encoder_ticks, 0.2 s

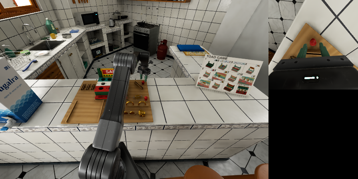R joints 43 68 32 0 79 -147, 546 -547 72, 0 0 -100, -97 -24 0, 44. Torso joints 538. Base. Head -32 42. Camera -97 -48 675, 63 -39 -67, -53 -85 0
2540,2825,2414,2049,2952,371,44,538,0,0,2048,1686,2527

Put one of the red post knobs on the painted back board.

2539,2826,2416,2048,2948,373,44,538,0,0,2048,1687,2527
